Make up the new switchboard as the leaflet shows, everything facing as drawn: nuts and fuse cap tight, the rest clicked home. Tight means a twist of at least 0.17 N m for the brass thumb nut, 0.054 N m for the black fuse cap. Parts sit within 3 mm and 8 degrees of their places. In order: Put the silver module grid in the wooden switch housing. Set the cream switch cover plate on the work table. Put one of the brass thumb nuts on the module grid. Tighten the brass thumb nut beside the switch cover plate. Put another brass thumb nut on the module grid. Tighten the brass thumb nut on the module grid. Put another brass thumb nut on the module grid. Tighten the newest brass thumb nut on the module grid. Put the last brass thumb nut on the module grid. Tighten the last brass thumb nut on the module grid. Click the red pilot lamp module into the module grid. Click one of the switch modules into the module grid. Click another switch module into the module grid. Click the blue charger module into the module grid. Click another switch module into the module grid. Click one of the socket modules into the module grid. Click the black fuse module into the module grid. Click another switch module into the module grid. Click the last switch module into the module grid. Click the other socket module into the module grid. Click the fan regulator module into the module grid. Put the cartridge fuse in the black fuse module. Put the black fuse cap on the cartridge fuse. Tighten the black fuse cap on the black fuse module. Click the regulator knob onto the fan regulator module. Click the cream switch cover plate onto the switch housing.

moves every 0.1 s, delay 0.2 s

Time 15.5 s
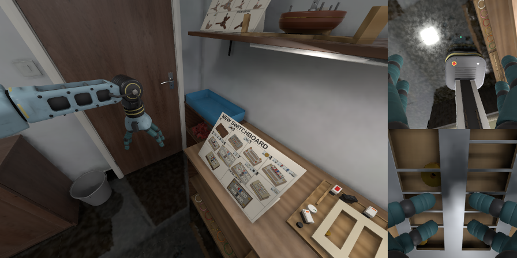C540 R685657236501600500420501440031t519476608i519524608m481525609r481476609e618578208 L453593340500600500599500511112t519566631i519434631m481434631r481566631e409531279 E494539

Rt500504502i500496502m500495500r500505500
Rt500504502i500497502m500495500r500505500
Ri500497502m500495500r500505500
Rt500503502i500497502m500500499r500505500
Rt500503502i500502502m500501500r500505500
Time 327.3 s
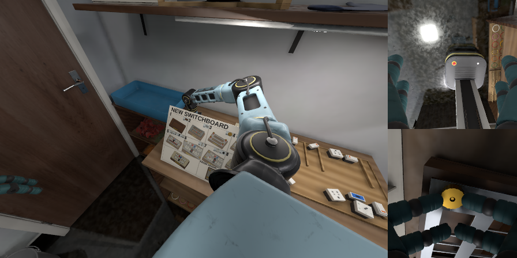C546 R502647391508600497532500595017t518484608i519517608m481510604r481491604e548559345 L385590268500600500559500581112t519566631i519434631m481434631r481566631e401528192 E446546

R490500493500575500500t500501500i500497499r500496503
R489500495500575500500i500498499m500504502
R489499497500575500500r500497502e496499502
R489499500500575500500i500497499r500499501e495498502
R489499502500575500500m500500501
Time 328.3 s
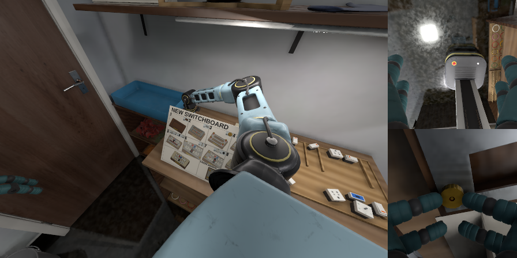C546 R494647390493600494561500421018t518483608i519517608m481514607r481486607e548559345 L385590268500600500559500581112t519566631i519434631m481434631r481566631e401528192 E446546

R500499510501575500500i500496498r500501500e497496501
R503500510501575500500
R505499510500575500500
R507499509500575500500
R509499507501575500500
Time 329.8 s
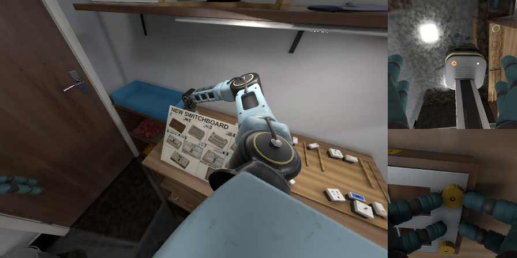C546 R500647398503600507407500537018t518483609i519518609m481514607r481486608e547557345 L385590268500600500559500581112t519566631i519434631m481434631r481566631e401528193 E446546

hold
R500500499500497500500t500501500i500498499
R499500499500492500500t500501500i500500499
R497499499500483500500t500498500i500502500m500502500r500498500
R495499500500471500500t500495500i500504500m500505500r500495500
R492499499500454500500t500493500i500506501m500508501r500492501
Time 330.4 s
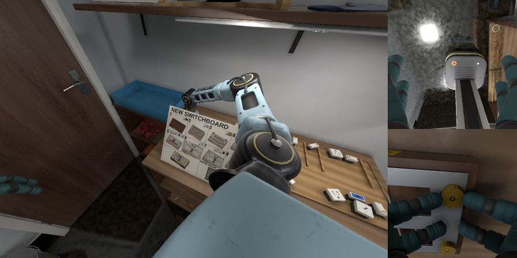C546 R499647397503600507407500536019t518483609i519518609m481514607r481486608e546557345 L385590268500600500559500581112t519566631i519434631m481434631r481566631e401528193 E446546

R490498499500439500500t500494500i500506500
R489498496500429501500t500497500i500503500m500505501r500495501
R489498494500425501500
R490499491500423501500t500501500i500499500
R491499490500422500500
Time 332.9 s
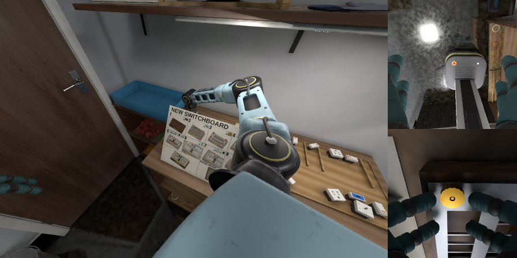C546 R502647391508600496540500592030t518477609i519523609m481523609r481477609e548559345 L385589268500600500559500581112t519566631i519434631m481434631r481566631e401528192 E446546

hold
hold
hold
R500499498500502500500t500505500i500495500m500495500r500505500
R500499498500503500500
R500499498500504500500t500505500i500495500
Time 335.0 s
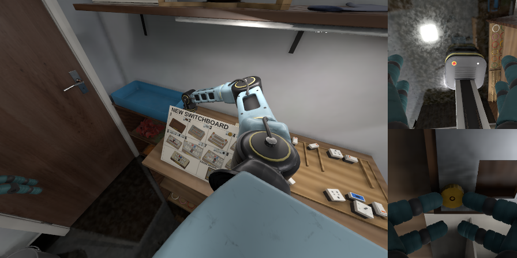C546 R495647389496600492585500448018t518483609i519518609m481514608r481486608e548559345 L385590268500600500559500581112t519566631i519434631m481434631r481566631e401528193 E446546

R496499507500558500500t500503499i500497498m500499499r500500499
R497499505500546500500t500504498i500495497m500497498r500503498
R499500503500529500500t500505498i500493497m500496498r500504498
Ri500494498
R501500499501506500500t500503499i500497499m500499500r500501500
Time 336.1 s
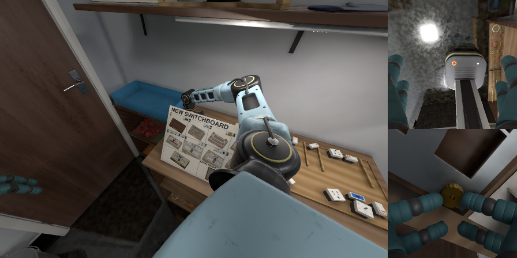C546 R493647392492600499514500401017t518483608i519517608m481514607r481486607e547558345 L385590268500600500559500581112t519566631i519434631m481434631r481566631e401528193 E446546

R501501498t500498500i500502500m500501500r500500499
R500503498500498500500t500496500i500504500m500503500r500497500
R500504498t500493500i500507500m500508501r500492501
Rt500493500i500507500m500508501r500492501
Rt500493501i500507501r500493502
Rt500494501m500504501
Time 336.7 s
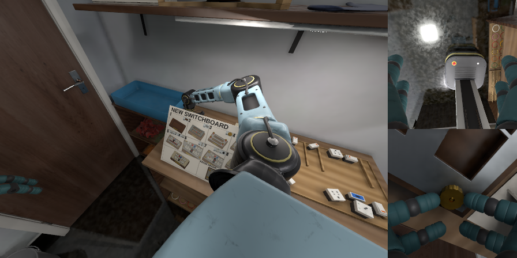C546 R492647392492600499515500401023t518480608i519519608m481516607r481484607e547559345 L385590268500600500559500581112t519566631i519434631m481434631r481566631e401528193 E446546

Ri500504502
Rt500496502i500504502
Rt500504502i500496502m500495501r500506501
Rt500511501i500489501m500488500r500512500
Rt500512501
Rt500508501i500490501m500495500r500505500
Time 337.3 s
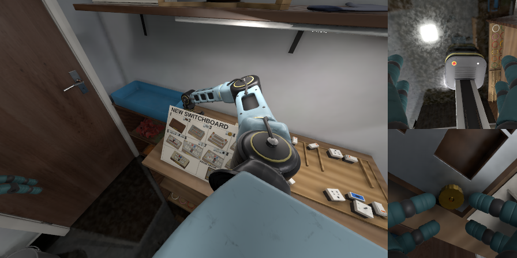C546 R492647392492600499516500401030t518477609i519523608m481521609r481479609e547559345 L385590268500600500559500581112t519566631i519434631m481434631r481566631e401528193 E446546

Rt500500499i500499500
Rt500505495i500492494m500495495r500506495
Rt500510491i500485488m500488490r500512489
Rt500513490i500482485m500484486r500516485
Rm500488490r500512490
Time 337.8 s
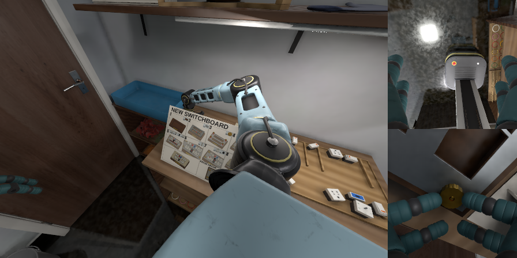C546 R492647392492600499516500401018t518483609i519517608m481511607r481489608e547559345 L385590268500600500559500581112t519566631i519434631m481434631r481566631e401528193 E446546

Rt500513492i500482487m500492495r500508495
hold
R501502499500502500500t500511494
R501504499499506500500t500509495i500487492m500495497r500505497
R501503500500511501500t500507497i500490494m500497498r500503499
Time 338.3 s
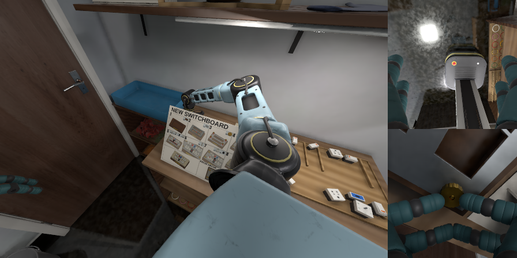C546 R492647392492600499515500401013t518485606i519515606m481506604r481495603e547559346 L385590268500600500559500581112t519566631i519434631m481434631r481566631e401528193 E446546

R501503501500517501500t500505498i500492496m500499500r500500501
R501504502500521501500t500503500i500496499m500502502r500498502
R502504503500524500500t500501501i500499501m500504503r500496503
R502504503500525500500
R502504503500525500500r500497501
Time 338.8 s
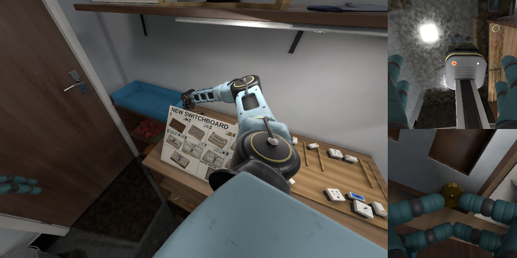C546 R492647393492600500497500400013t518485607i519514606m481507606r481493606e547559345 L385590268500600500559500581112t519566631i519434631m481434631r481566631e401528193 E446546

R503504502500524501500m500501500
R503504502500522501500t500502500
R503505501500519501500
R503505501500515501500
R503505500500510500500
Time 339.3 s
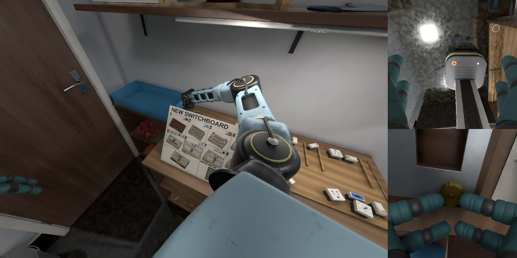C546 R492647395492600503465500406014t518484607i519514606m481510607r481490607e547559346 L385590268500600500559500581112t519566631i519434631m481434631r481566631e401528193 E446546

hold
hold
hold
R503505498500501501500
hold
R503504498t500502500i500500501
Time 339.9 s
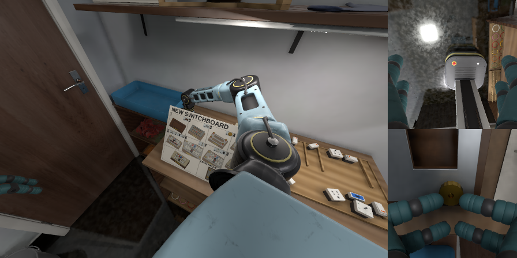C546 R493647396493600504455500410014t518484608i519514606m481510607r481490607e546559346 L385590268500600500559500581112t519566631i519434631m481434631r481566631e401528193 E446546

R503502498t500500501i500500499
Rt500498500i500502500m500502500r500498500
R503501499t500495500i500504500m500505500r500495500
R503502499t500492501i500508502m500511501r500489501
R503503499t500491502i500510504m500511501r500489501
R501503499t500495502i500511505m500509502r500491502
Rt500499501i500506503r500495501
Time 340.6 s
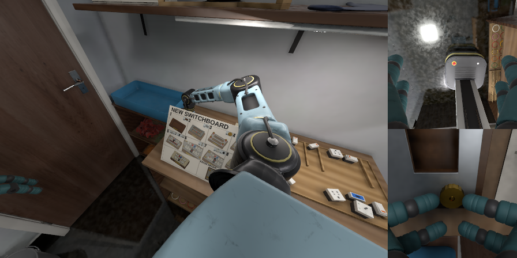C546 R493647395493600503455500411024t518478608i519519606m481516607r481484608e547559345 L385589268500600500559500581112t519566631i519434631m481434631r481566631e401528193 E446546

Ri500501501
Ri500500501
Rm500501500
Ri500500502
Rt500506501i500494501m500494500r500506500
Rt500512501i500488501m500488500r500512500
hold
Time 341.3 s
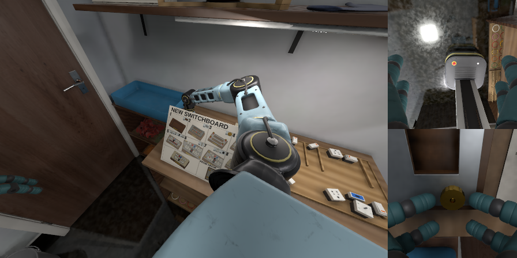C546 R493648395493600504455500411031t518476608i519524608m481523609r481477609e547559345 L385590268500600500559500581112t519566631i519434631m481434631r481566631e400528193 E446546

Rt500501499i500498499m500497498r500502498
Rt500504495i500491493m500494494r500506494
Rt500509490i500484486m500489488r500510489
Rt500511491i500483486m500488488r500513488
Rt500513492i500482487m500489492r500511492
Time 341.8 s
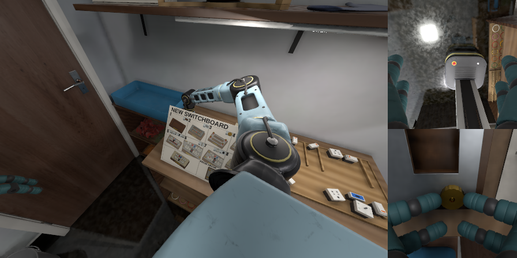C546 R493648395493600503455500411019t518482608i519518608m481512606r481488606e546559345 L385590268500600500559500581112t519566631i519434631m481434631r481566631e401528193 E446546

Ri500482489m500494499r500506498
R501500499500503500500i500483489m500495499
R502501500500506500500
R502503500500512500500t500509495i500487492m500496498r500504498
R503503501500517500500
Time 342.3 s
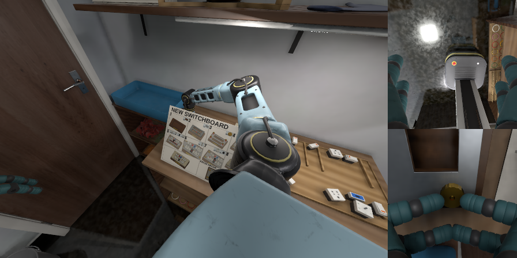C546 R493647396493600504454500411014t518485607i519515606m481505602r481494602e547559346 L385590268500600500559500581112t519566631i519434631m481434631r481566631e401528193 E446546

R504503501501522500500i500486491m500495496r500505496
R504503502501524500500
R504504502501526500500e498498500
R504504502500526501500e496498501
R505504501500525501500t500512493i500483490m500493495r500507495
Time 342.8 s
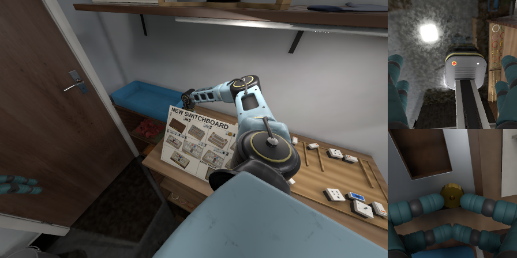C546 R494647397494600505434500425014t518485607i519515606m481505603r481494603e547559345 L385590268500600500559500581112t519566631i519434631m481434631r481566631e401528193 E446546

R505504500500522501500
R505504500501519500500
R504505500501516500500
R503505500501511500500
R502505499
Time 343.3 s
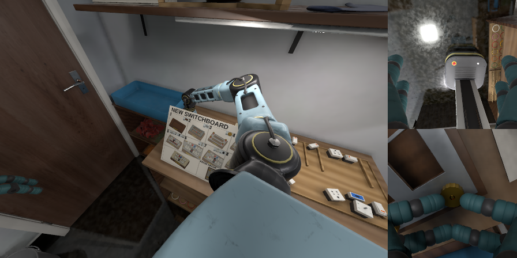C546 R495647398496600507415500448014t518485606i519515607m481505603r481494603e546558346 L385590268500600500559500581112t519566631i519434631m481434631r481566631e401528193 E446546

R501505499
hold
Rt500511494
hold
R501504499t500505498i500491496m500497498r500504498
R501502499t500500499i500500499m500501500r500501500
R501501499500499500500t500498500i500502500m500502500r500498500
R500501499501497500500t500496500i500505500m500504500r500496500
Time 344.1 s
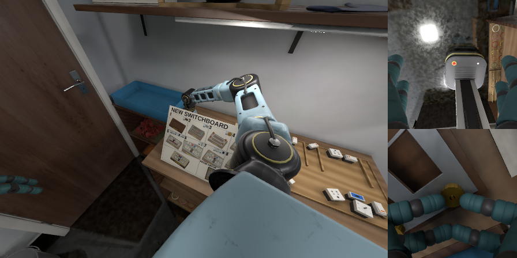C546 R495647398496600507411500454013t518485606i519515607m481505603r481494604e546558346 L385590268500600500559500581112t519566631i519434631m481434631r481566631e400528193 E446546

R500500498501492500500t500491502i500509502m500512502r500487502
R499500498501486501500t500490503i500510503m500513504r500487504
R498498497500480501500i500509503m500512504r500488504
R497498496500476501500t500498501i500502501m500508503r500492503
R496498495500474500500t500501500m500505502
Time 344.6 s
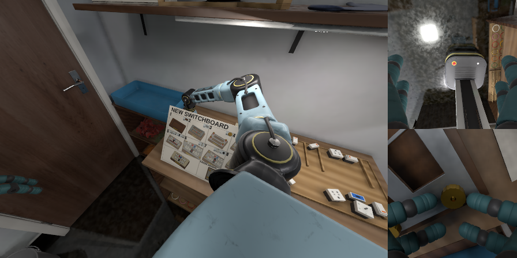C546 R495647397496600507416500446030t518476609i519523608m481517606r481483606e547558345 L385590268500600500559500581112t519566631i519434631m481434631r481566631e401528192 E446546

R497499495500474500500
R497499495500473500500i500499500r500498501
R497499495500473500500m500501501
R498499495500473500500
R498499495500473500500
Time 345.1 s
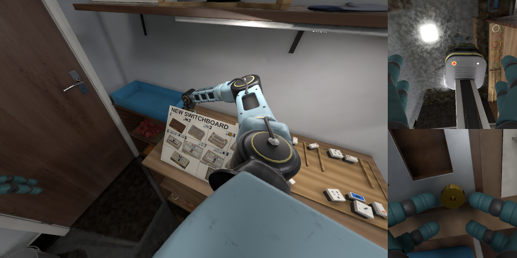C546 R494647396493600505440500420031t518476609i519524609m481523608r481477609e547558345 L385590268500600500559500581112t519566631i519434631m481434631r481566631e401528192 E446546

R499499494500473500500
R499499494500473500500
R499499494500473500500
R499499494500473500500
R500499494500474500500
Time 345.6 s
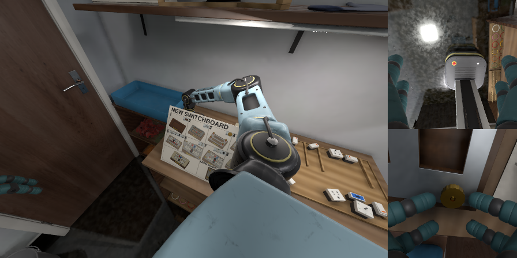C546 R493647394492600502474500404031t518476609i519524609m481523609r481477609e547559345 L385590268500600500559500581112t519566631i519434631m481434631r481566631e401528192 E446546

R500499494500474500500
R500499495500477501500
R500500496500482500500
R501501497500488500500
R501503497
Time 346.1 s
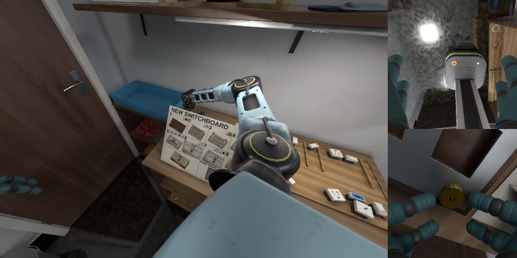C546 R493647392492600499509500400031t518476609i519524609m481523609r481477609e548559345 L385590268500600500559500581112t519566631i519434631m481434631r481566631e401528192 E446546

R501503498
hold
hold
hold
Rt500511501i500489501m500488500r500512500
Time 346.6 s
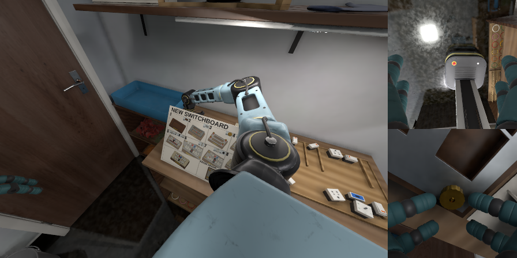C546 R493648392492600498517500401030t518477609i519523608m481523609r481477609e547559345 L385590268500600500559500581112t519566631i519434631m481434631r481566631e401528193 E446546

hold
Rt500511501i500489501m500489500r500511500
Rt500502497i500495496m500496496r500504496
Rt500506492i500488489m500492491r500507491
Rt500510489i500483485m500489488r500511488
Ri500484487r500509491
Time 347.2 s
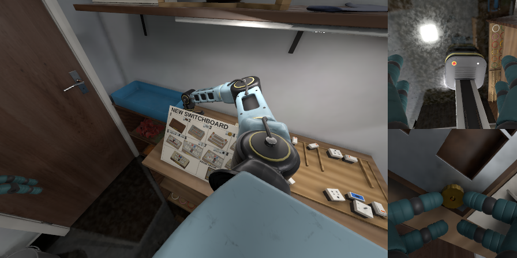C546 R493647393492600499517500401019t518483611i519518610m481512609r481488609e547559345 L385590268500600500559500581112t519566631i519434631m481434631r481566631e400528193 E446546

Rt500510493i500485489m500495496r500505496
R500500499500502501500m500498499r500503499
R500501500500505501500e495497502
R500501501500510500500
R500501502500516500500
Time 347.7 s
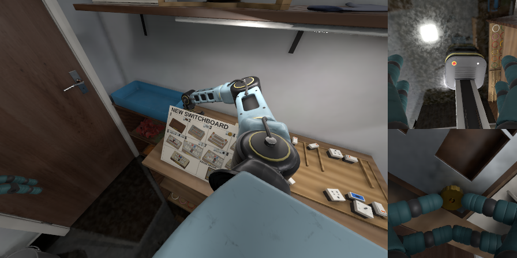C546 R493648392492600498517500401017t518483607i519516607m481506601r481494601e547560345 L385590268500600500559500581112t519566631i519434631m481434631r481566631e401528193 E446546

R501501502500520500500
R501501503500524500500
R502502503500526500500t500508495i500489493m500499499r500501499
R502502504500527500500t500506496i500493497m500501501r500498501
R502503503500526501500t500503498i500496499m500504503r500496503
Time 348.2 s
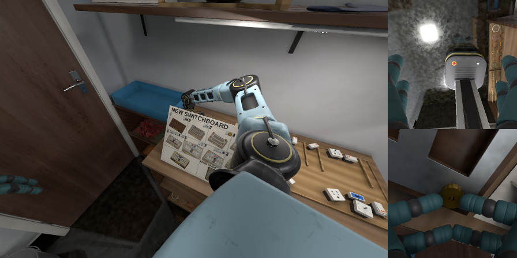C546 R492647393492600500498500400015t518483607i519515605m481506602r481494602e546558346 L385590268500600500559500581112t519566631i519434631m481434631r481566631e401528193 E446546

R501503503500523501500t500501500i500498500m500506504r500493504
R501503502500520501500t500498501i500502502m500508505r500492505
R502504502500518500500i500503503m500507504r500493504
R502504501501514500500i500502502m500505502
Rr500498501
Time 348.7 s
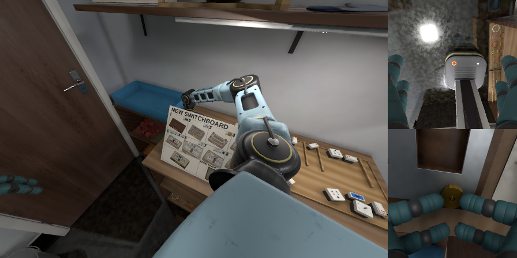C546 R493647395492600502466500406015t518484607i519515605m481511605r481488605e546558346 L385590268500600500559500581112t519566631i519434631m481434631r481566631e401528193 E446546

R501503500m500501500r500499500
hold
R501502500500501501500
hold
hold
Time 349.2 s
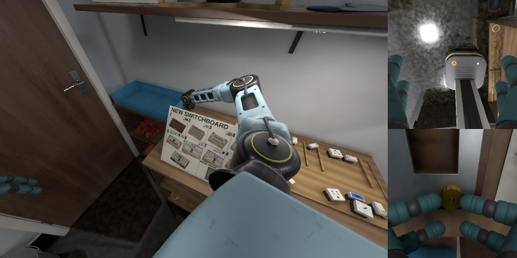C546 R493647395493600504456500410016t518482607i519515604m481516607r481484607e546558346 L385590268500600500559500581112t519566631i519434631m481434631r481566631e400528193 E446546

hold
Ri500500501
Rt500499500i500501500m500501500r500499500
Rt500497500i500503500m500503500r500497500
Rt500495500i500505501m500505500r500495500
hold
R500501499t500498500
